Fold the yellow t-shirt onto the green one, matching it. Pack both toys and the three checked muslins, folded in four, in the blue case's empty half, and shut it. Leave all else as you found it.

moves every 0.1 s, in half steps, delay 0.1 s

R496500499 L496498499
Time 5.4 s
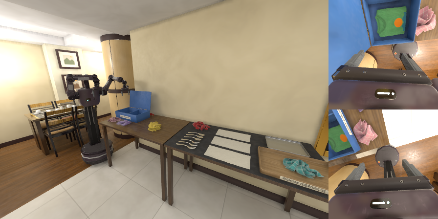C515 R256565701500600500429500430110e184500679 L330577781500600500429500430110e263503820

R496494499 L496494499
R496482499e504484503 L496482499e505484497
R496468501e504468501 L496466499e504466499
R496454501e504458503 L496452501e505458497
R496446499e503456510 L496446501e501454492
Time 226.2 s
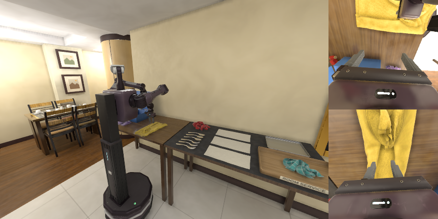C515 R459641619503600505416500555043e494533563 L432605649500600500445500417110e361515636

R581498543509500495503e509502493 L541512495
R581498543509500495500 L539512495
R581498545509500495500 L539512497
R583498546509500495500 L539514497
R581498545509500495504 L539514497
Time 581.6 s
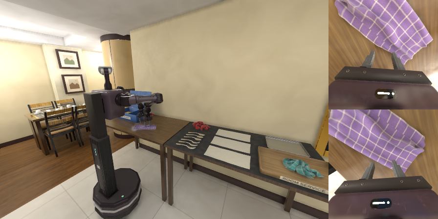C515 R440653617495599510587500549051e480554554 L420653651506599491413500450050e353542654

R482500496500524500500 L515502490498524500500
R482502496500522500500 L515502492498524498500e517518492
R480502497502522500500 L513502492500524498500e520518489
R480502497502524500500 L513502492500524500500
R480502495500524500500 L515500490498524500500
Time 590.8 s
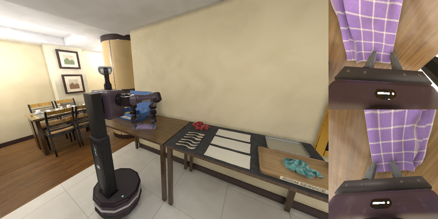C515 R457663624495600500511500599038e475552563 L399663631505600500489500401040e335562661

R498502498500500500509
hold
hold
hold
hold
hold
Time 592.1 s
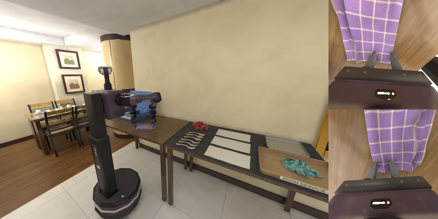C515 R457663624495600501511499599033e476552563 L399663631505600500489501401040e335562661

hold
hold
R498500498498500502496 L498502498498500500496
hold
R498502498500500500500 L496502499500500500500
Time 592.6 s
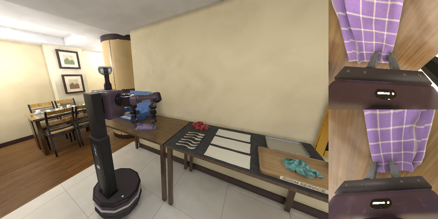C515 R457663624495600500511500599034e475552563 L399663631505600499489500401030e335562661

hold
hold
hold
R498502498500500500495 L498502498500500500495
hold
hold
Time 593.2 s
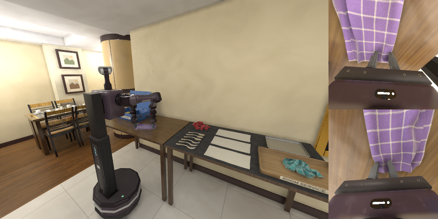C515 R457663624495600501511500599026e476552563 L399663631506600500489500401030e335562661

hold
hold
hold
R498500498500500500496 L496502499500500500496
hold
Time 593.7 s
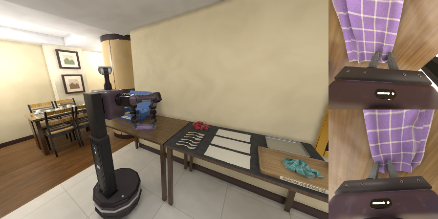C515 R457663624495600501511500599026e476552563 L399663631506600500489500401022e335562661

R498502498498500500496
hold
hold
hold
R498500498500500500495 L498502500500500500495
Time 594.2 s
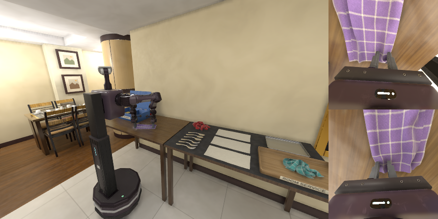C515 R457663624495600500511500599022e475552563 L399663631506600500489500401022e335562661

hold
hold
hold
hold
hold
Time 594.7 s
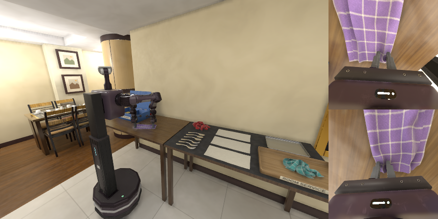C515 R457663624495600500511500599017e475552563 L399663631506600500489500401017e335562661

R498502498500500500495 L496502497500500500495
hold
L498502500
hold
hold
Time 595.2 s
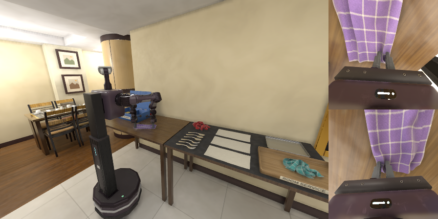C515 R457663624495600500510500599012e475552563 L399663631506600500489500401012e335562661

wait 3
R498500498500500500494 L498502500500500500494
R498500498500500500494 L498502500500500500494
R500502500500500500494 L498502500500500500494
hold
hold
R498502498500502500495
hold
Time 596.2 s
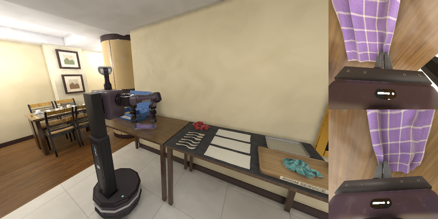C515 R457663624495600501511500599002e475552563 L399663630506600500489500401004e335562661

hold
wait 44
R498490500 L496492501
R498480500 L496482501
R500474502 L498474500500500500495
R498472500 L498472500
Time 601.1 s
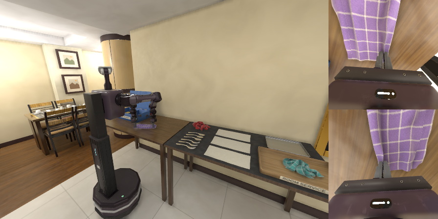C515 R458660624495600500511500599002e476551562 L398660631505600500489500401003e335561662

R498472500 L498474500
R498476500 L498476500
R498486500 L500486500
hold
hold
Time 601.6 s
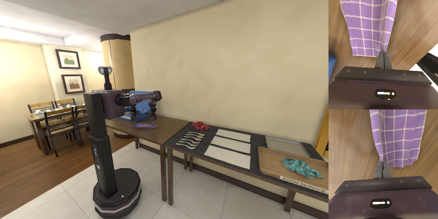C515 R457655624495600500511500599002e476548561 L399655631505600500489500401002e334559662

hold
R498498498
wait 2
R500466500 L498466500e495478503
R500436502 L498436502e495462503
R496424499e499482496 L498424502e494452503
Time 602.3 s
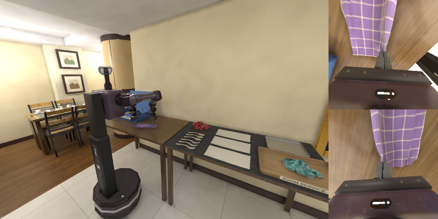C515 R458650625495600501511500599002e477545560 L399650632506600500489500401002e333554663

R497428495e499464490 L497428495e498442502
R498438482 L496438481e507440495
R497448465 L497448465e513440492
R494452457 L496452457e518436486
R494450457 L496450457e514444486
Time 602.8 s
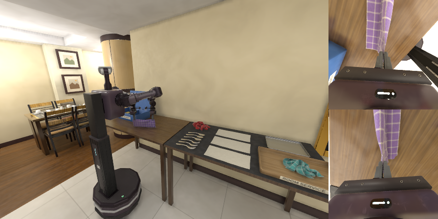C515 R457633620495600501511500599002e479536551 L398633627506600500489500401002e335537661

R494452457 L494450459e510454485
R494454459e503476462 L494454459e510452483
R493466463e500472468 L493468461e514464484
R495480463e502482472 L493482463e514484490
R495488463e504494470 L495488463e517494492
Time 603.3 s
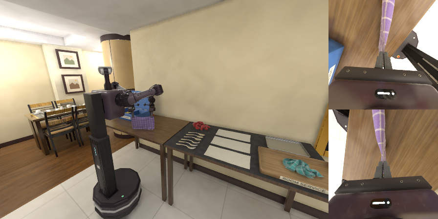C515 R456621609495600501511500599002e480530540 L397622615505600500489500401002e338526657

R495490465 L496490467
R495494477 L495494479
L495500491
R496500501
R498502502 L498502502
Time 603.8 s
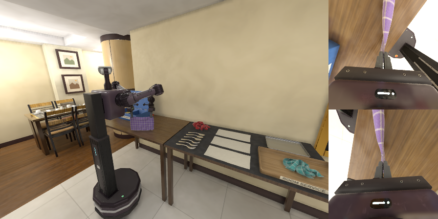C515 R455620603495600501511500599002e481530535 L396620609505600500489500401002e341526656

R498502500
R498502500 L498502502
R498506512 L498506512
R500512526 L500512526
R501514534 L499516534
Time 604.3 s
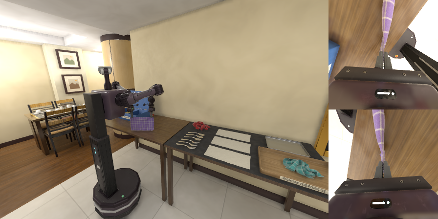C515 R456622605495600501511500599002e481531539 L397622612505600500489500401002e339527657

R501516536 L499516534
R501522538 L501524536
R501530540 L503532541
R503534541 L502534543
R503534541 L502534543e491514507
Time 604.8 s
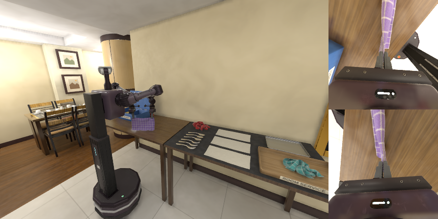C515 R457629616495600500511501599002e479534550 L398629623505600499489500401002e336532659

R501530536 L501530536e493512505
R500526530 L500526528e493524509
R501524524 L501524524e497528508
R500524526 L500524526
R500524532500500500500 L500526530498500500500
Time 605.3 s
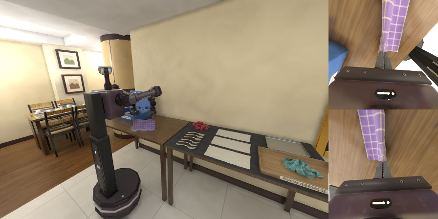C515 R458637625495600500511500599002e476538560 L399637632505600499489500401002e334537661

R501526534496500499500 L503528537496500499500
R501528536496500499500 L501530538496500499500
R501530536496500501500 L501528538496500499500
R502528533496500501500 L502528533496500501500
R502526529496500499500 L502528527494500501500
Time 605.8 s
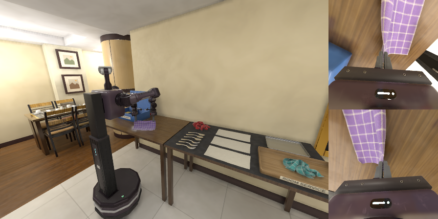C515 R459645636494600496511504599002e469544572 L399646643505600496489496401002e333542662

R501528524496500499500 L503526525494500499500
R501528524494500499500 L500526526494500499500
R500528526494500501500 L500528526494500499500
R501528524494500501500 L501528524494500499500
R502526518494500499500 L501526520494500501500e514514498
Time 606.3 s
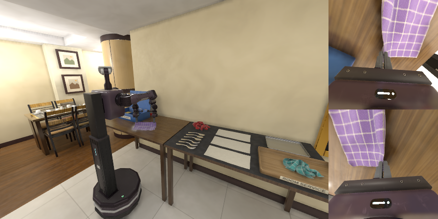C515 R460654644493599491511510599002e459551584 L400654650505599490489490401002e333547663

R502524512494500499500 L500524512494500501500e519512494
R501522510494500501500 L501522510496500501500
R499520508494500499500 L501522510496500499500
R497512504 L499514506496500499500
hold
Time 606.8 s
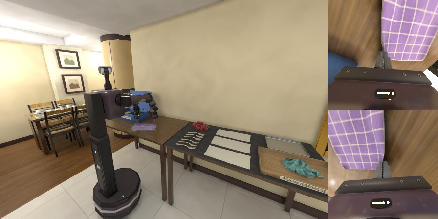C515 R460661648493599485511516598002e448559592 L401661655504599484489485402002e336550662

hold
hold
hold
hold
R499498494
R499498490
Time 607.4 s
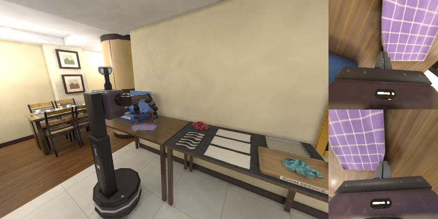C515 R460661648494599485511516598002e448559591 L401661655504599484489484402002e335550662

R499498490500500502500
hold
hold
R499500496502500498510 L498500498502500500510
R499500494504500499518 L498500498504500501518
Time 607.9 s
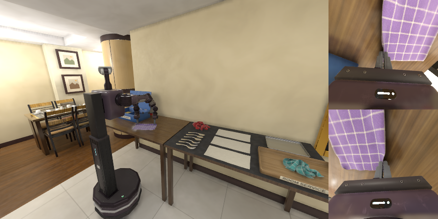C515 R460661648493599485511516598002e449558591 L401661655504599484489485402002e336550662

R499498494504500501500 L500500498504500501500
R501498496504500501521 L500498498504500499523
R500496498508500499500 L500496500508500499500
R498494498510500497505 L500494502510500499505
R498492500512500500500 L500494500510500497500
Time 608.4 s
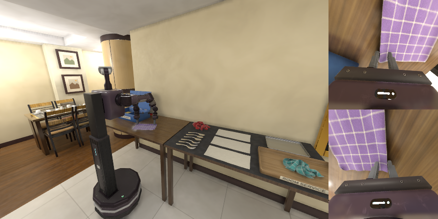C515 R460661648494599491511510599030e456556586 L401661655504599490489490401030e336549662

R500492500510500499505 L498492500510500497505
R499486496508500499500 L499486496510500499500
R497480490506500499505 L497482492506500501505
R498478486506500499500 L498478488504500501500
R498478486 L498478488504500499500
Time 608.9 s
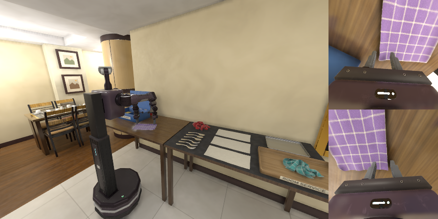C515 R460657647495600499511502599040e463552580 L401657654505600498489498401040e335547662

R497484492502500500500 L497486492
L498496498
hold
hold
hold
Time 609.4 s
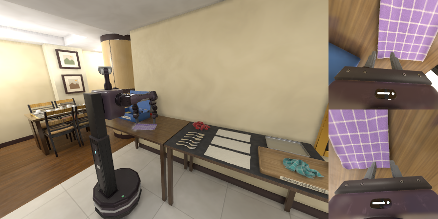C515 R460655646495600500511500599040e464551578 L401655653506600499489500401040e334546662

hold
L501498496
R500498500 L501496496
hold
hold
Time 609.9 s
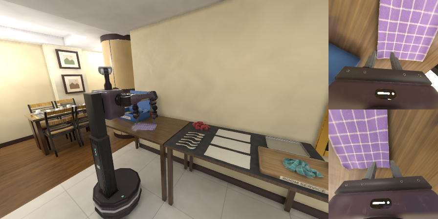C515 R460655646495600500511500599040e464551579 L401655653506600499489500401040e334546662

hold
R497522492 L499524492
R496544485 L498544488
R497540490 L497540492
R501520496 L498522498
R498508498 L496510497
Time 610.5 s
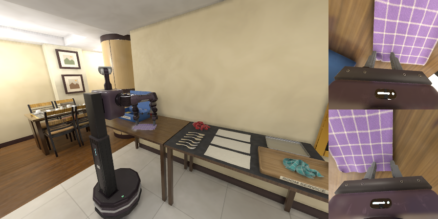C515 R460662644495600500511500599040e464555579 L401662651506600499489500401040e336551662

hold
hold
hold
R498500498500500500493 L498502498500500502493
hold
hold
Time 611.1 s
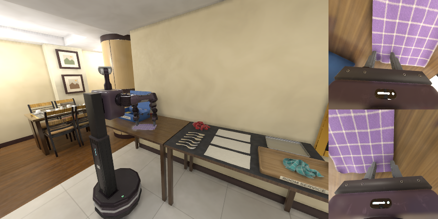C515 R460663644495600500511500599040e464556579 L401663651505600499489500401040e337551662

L498502500500500500504
hold
hold
R498500498500500500497 L498502498500500500497
Le506498501
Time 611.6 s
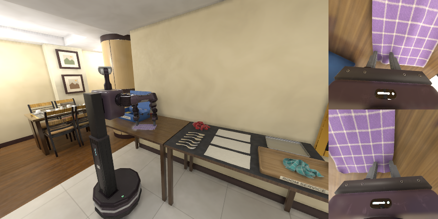C515 R460663644495600500511500599031e464556579 L401663652505600500489500401034e337551662

L498502498500500500496
hold
hold
hold
R498500498500500500494 L498502498500500500495
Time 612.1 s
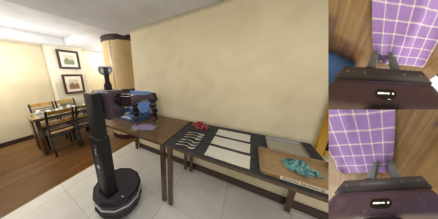C515 R460663644495600500511500599031e464556579 L401663652505600500489500401031e337550662

hold
hold
hold
hold
hold
R498500498500500500497 L498502498498500500495
